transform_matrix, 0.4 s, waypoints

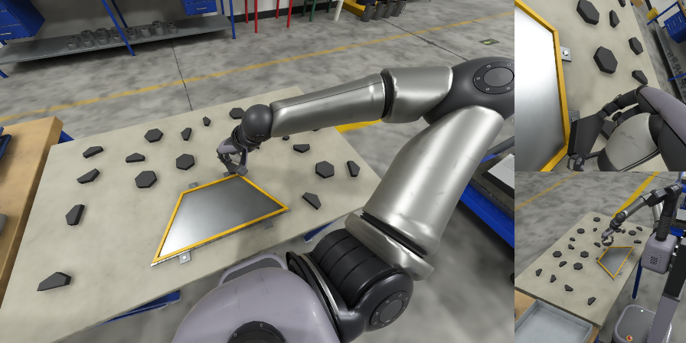R 403 -60 54, -8 -7 -99, 75 65 -10, 35, tips 13 6 105, 12 69 105, 5 38 52, -9 36 47. Base. Head -21 58. Camera 115 -26 471, 50 -19 -85, -36 -93 0
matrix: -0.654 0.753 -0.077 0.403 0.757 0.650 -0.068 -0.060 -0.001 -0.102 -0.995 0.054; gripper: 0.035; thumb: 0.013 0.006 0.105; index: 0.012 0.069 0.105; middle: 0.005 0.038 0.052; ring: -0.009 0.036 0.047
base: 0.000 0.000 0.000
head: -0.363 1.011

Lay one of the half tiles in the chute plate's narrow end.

matrix: -0.997 0.082 0.000 0.385 0.082 0.997 -0.009 -0.015 0.000 -0.009 -1.000 0.047; gripper: 0.019; thumb: 0.013 0.019 0.104; index: 0.014 0.056 0.104
head: -0.362 1.009
